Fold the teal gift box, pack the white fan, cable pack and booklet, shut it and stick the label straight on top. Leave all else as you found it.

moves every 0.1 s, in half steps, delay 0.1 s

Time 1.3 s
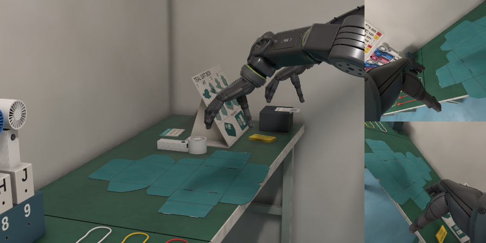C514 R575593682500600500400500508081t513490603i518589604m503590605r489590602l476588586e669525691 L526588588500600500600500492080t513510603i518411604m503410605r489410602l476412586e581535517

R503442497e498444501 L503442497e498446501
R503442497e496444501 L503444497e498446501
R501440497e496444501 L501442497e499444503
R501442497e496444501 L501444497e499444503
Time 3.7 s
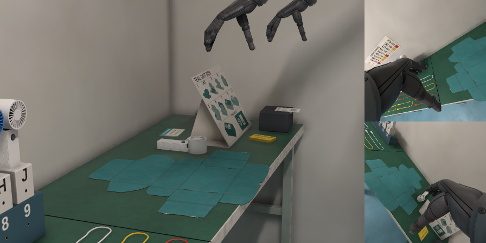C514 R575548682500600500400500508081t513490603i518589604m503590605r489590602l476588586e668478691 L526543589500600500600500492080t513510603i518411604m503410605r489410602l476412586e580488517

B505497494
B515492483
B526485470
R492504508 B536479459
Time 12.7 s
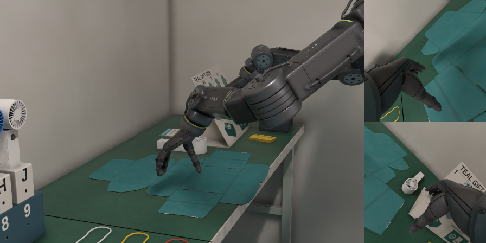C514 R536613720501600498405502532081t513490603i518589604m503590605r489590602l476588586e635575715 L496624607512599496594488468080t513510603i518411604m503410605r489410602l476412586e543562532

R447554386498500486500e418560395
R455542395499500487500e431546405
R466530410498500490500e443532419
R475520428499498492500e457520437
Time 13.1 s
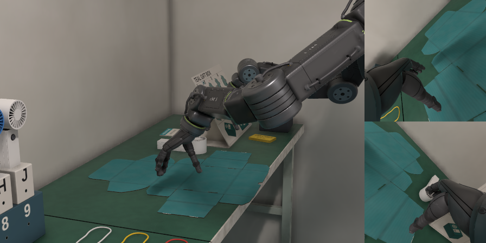C514 R528622702509600497406509532081t513490603i518589604m503590605r489590602l476588586e622587699 L496624607512599496594488468080t513510603i518411604m503410605r489410602l476412586e543562532

R484510450e471512456
R492506471
hold
R500500496
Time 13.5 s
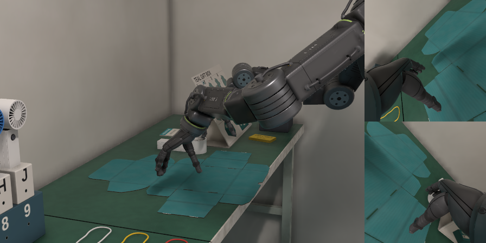C514 R525624695512599496406512531081t513490603i518589604m503590605r489590602l476588586e617589690 L496624607512599496594488468080t513510603i518411604m503410605r489410602l476412586e543562532

hold
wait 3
R504496500
hold
hold
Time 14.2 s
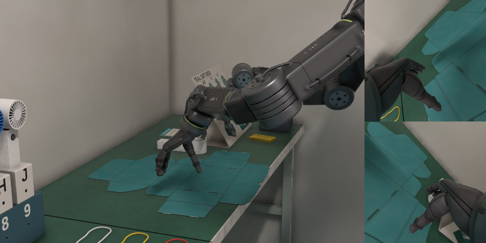C514 R525624694511599496406512531081t513490603i518589604m503590605r489590602l476588586e617589690 L496624607512599496594488468080t513510603i518411604m503410605r489410602l476412586e543562532

hold
R504532498 L504534498
R504566498 L504566498
R504590498 L506590500
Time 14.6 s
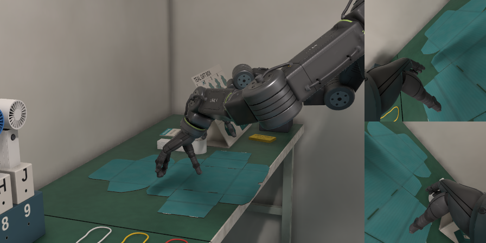C514 R525626694511599496406512531081t513490603i518589604m503590605r489590602l476588586e617590690 L496627607512599496594488468080t513510603i518411604m503410605r489410602l476412586e543563533

R504592500 L504590500
R504574498 L504574498
R506552498 L506552498
R515528494500502500500 L514528497
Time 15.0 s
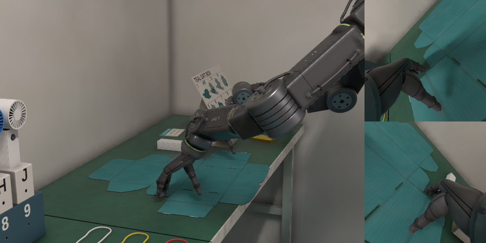C514 R526640694512599496406512531081t513490603i518589604m503590605r489590602l476588586e618591687 L496640607512599496594487468080t513510603i518411604m503410605r489410602l476412586e546568536

R527512491 L525512492
R545506484500504500500 L540506486500502500500
R563506479499504498500 L549506482500504500500
R573506472499506498500m500495501 L556504479499506498500m500505501e512496465
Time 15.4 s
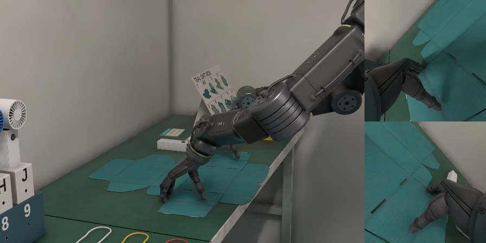C514 R530642693511599496406511533081t513490603i518590604m503595604r489590602l476588586e621592686 L500642605510599496594489468080t513510603i518410604m503406604r489410602l476412586e547570535

R580504469499506498500m500492502 L559504476499506498500m500508502
R582504469498506496500m500491502 L563504474500506496500m500509503
R582504469m500490503 L565504474m501509503
R576504469498504496500m500490503 L567504473498504496500i500501500m501510502
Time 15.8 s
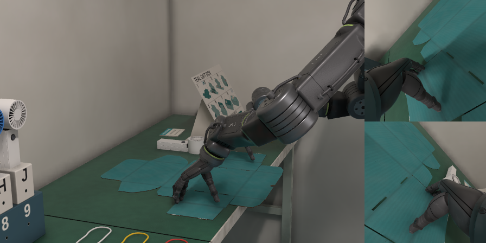C514 R541642688510599496407510535081t513490603i518589604m503594604r489590602l476588586e633596685 L508642602510599496593490465080t513510603i518411604m503406604r489410602l476412586e550569529

R570504471m500490503 L565506474m501511502
R560504478m500490502 L556504479498502496500m500511502
R545504484m500490502 L543504483i500499500m500510502
R525498492m500490502 L525498492
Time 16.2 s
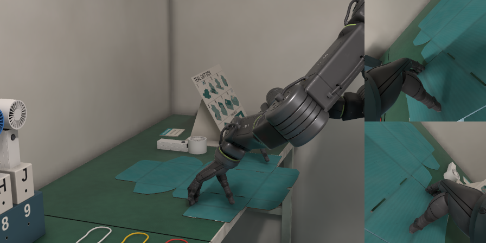C514 R551642684510599497408510537081t513489603i518589604m503590605r489590602l476588586e643597683 L517642599509599496592490463080t513511603i518412604m503409605r489410602l476412586e554569523

R507490497 L507490497m500509502
R500468500 L500468500
R498448501 L500448500
R500450500m500503499 L500450500m500497500
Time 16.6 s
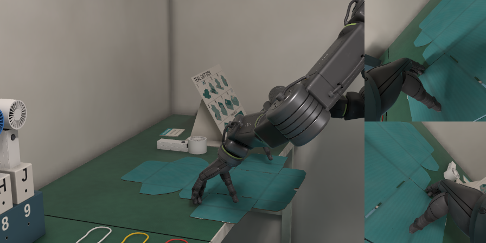C514 R553639684511599496408512537081t513490603i518589604m503583607r489590602l476588586e645597683 L518639598511599496592488463080t513511603i518411604m503418607r489410602l476412586e554568522

R502468499m500507498 L502468499m500493499
hold
R503494501 Lm500496499
hold
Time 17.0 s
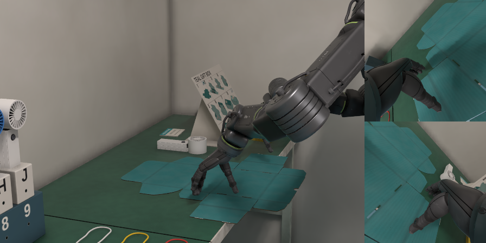C514 R553634684511599496408512537081t513489603i518589604m503589605r489590602l476588586e644597684 L519634598511599496592488463080t513511603i518411604m503412606r489410602l476412586e553566520

Rm500501500
Lt501495501i501492496m500506499r500506500l500505503
Lt503483502i502492497m500518501r500513502l500512505
Lt503480502i502493497m500517501r499518502l497515506
Lt502483500i502493496m499513501r497518501l497516505
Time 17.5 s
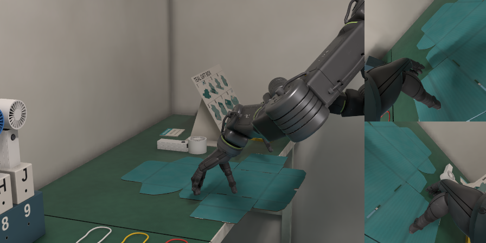C514 R553634684511599496408512537081t513489603i518589604m503590605r489590602l476588586e644596684 L518634598511599496592488463079t514504605i518406602m503418605r490416603l476418589e553566520

Li501493496m500517497r498518499l498516503
Li501493496m501517496r500517498l500516501
Li501493496m501516495r502516496l503515500
Li501493495m501515493r502516495l505514498
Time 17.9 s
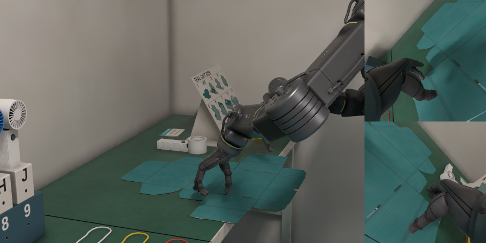C514 R553634684511599496408512537081t513489603i518589604m503590605r489590602l476588586e644596684 L518634598511599496592488463055t516488605i520399599m503440604r487440603l473439594e553566520

Li501494495m500514492r502515493l505514497
Li501494495m500513491r502514492l505513496
Li501494495m500512490r502513491l505513494
Li500494495m501511489r502512490l505512493
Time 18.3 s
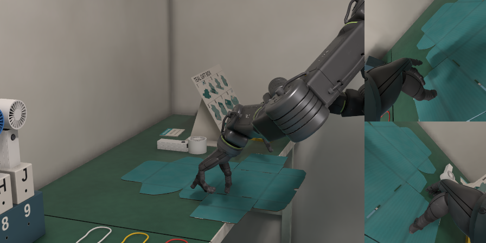C514 R553634684511599496408512537081t513489603i518589604m503590605r489590602l476588586e644596684 L518634598511599496592488463048t516487605i521394595m504458594r490459595l479457591e553566520

Li500494495m500510489r502511489l504510493
Li500494495m500509488r501510488l503507494
Li501494495m500506489r501508489l503504495
Rt501504501i501507497m500493500r500494500l500496503 Li501494494m500503491r501504491l502502495
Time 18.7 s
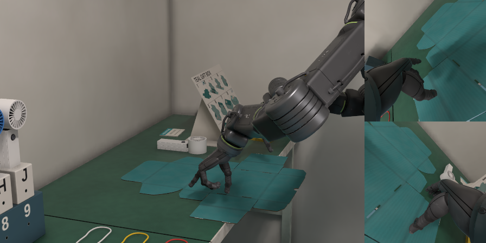C514 R553634684511599496408512537081t513489603i518589604m503590605r489590602l476588586e644596684 L518634598511599496592488463044t516487605i521388591m504472580r492474582l484471582e553566520

Rt503517502i502509496m500482501r500487502l500489505 Li501495494m500501493r500502493l502502496
Rt503520502m500483501r499482502l497484506 Li501495494m500499494r500500494l502501496
Rt502517500i502507496m499488502r497482501l497484505 Li501495494m500498495r500500494l502501495
Ri501507496m500483497r498482499l498484503 Li500495494m500498496r500499495
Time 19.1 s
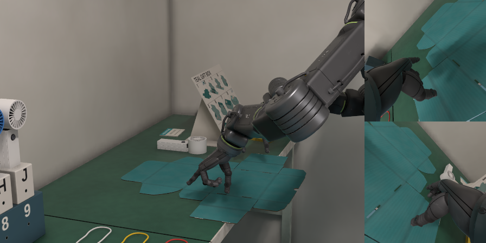C514 R553634684511599496408512537069t515503605i519596601m503575606r489578604l475577591e644596684 L518634598511599496592488463045t516487605i522383586m504475569r493478572l484474576e553566520

Rt501504499i501507496m501483496r500483497l500484501 Li500495494m500498495r500499495l502501495
Ri501507496m501484495r502484496l503485500 Li500497496m500498496r500499495l502501495
Ri501507495m501485493r502484495l505486498 Lm500498496r500498495l502500495
Ri501506495m500486492r502485493l505486497 Lr499498496l502500495
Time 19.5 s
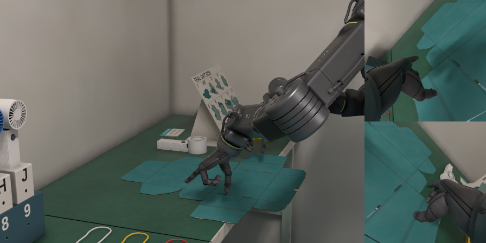C514 R553634684511599496408512537054t516513604i520603597m504556603r488555601l474557593e644596684 L518634598511599496592488463049t516487605i522379581m504472563r493477565l485475570e553566520

Ri501506495m500486491r502486492l505487496 Lr499498496l501500495
Ri501506495m500488490r502487491l505487494 Lr499498496l501500495
Ri500506495m501489489r502488490l505488493 Lr500498496l501499495
Ri500506495m500490489r502489489l505489493 Lr500498498l501499496
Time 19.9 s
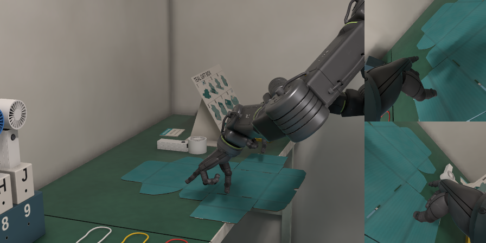C514 R553634684511599496408512537047t517512604i521607594m504538592r491536592l481539589e644596684 L518634598511599496592488463049t516487605i522380582m504470561r492474558l485476564e553566520

Ri500506495m500491488r501490488l503492493 Ll501499496
Ri501506494m500494488r501493489 Ll501499496
R502500495499498498500i501506494m500497491r500496491l502498496 L499496498500504500500l501499496
R502504469498488494500i501505494m500499493r500498493l502499496 L485492480499522498500l500498496
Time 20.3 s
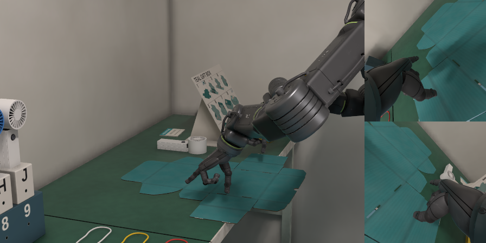C514 R553634684511599496408512537045t517512604i521613590m504526576r493523578l484527580e644596684 L518634598511599496592488463049t516487605i522380582m504470561r493472556l485474559e553566520

R501510439498476490500i501505494m500501494r500499494l502499496 L469486461497542497500l500498496e488450470
R503512417497468486500i501505494m500501495r500500494l502499496 L457482446497558497500l500498496e485434463
R503514406496464484500i500505494m500502495r500501495l502499496 L449478439497564497500
R503514402495462483500i500505494m500502496r500501495l502500496e463502494 L446478436498566496500
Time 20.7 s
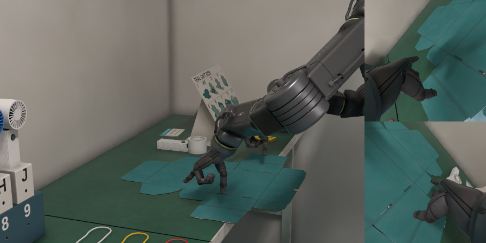C514 R553635677516599496405517527046t517512604i522617586m504526568r493522570l484525575e642597683 L515633593512599492584486447049t516487605i522380582m504470561r493472556l484472554e552560517

R503516402495460483500i500505494m500502496r500501495l502500496e453492517 L444476436498566496500
R502518409496462484500m500503496r500502495l502500496e447486530 L444476443499566498500
R503520417497468486500r500502496l502500495e448486526 L446478453502562499500
R500524435498480490500i500501499r499502496l502500495e458492508 L448482467505556502500
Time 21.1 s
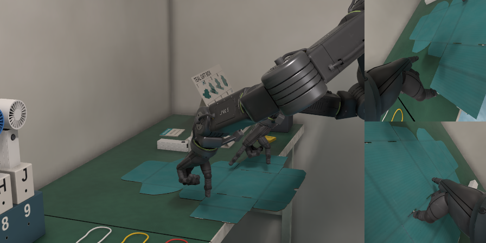C514 R553638661526597499404526507050t517512604i522621581m504529562r493524563l485524570e636596684 L506630583510599486559483421049t516487605i522380582m504470561r493472556l484472553e550550513

R495526450r499502496l501500495 L450486484508548503500
R491530463r499502496l501501496 L453488495510544504500
R492530469499498503500l501501496 L457490500510542504500
R495522478503498514500r500501499l501501496 L463494504510542504500
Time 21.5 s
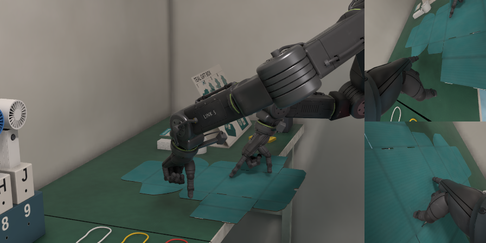C514 R553642652530595501405530498051t517512604i522622580m504530561r492527557l485525564e630595684 L498628579506599487534486407049t516487605i522379582m504470561r493472556l484472553e547549514

R501514487511500526500i503501498l501501495 L468500507510542504500
R505508491515500537500i508502496l501501495 L471504508510542503500
R507502495517500543500i511503493l501501496 L473506509510542503500
R509502496518498544500t501500501i509503493l501502496 L476508510512542502500
